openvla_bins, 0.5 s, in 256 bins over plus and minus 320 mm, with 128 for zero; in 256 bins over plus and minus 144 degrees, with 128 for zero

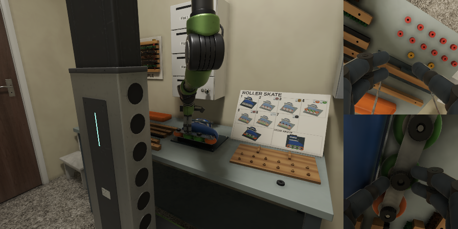R 91 82 1004, 2 97 26, -21 26 -94, 26, tips 0 -22 146, 12 21 146, -12 20 146. L -418 -153 1177, 2 97 26, -98 -3 20, 28, tips 0 23 146, 12 -22 146, -12 -22 146. Base. Camera 426, -3 -97 -26

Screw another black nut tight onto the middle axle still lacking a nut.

128 128 128 128 128 128 31 128 130 128 128 127 128 128 126 128 128 128 128 128 128 128 57 128 128 128 128 128 128 128 128 128 128 128 128
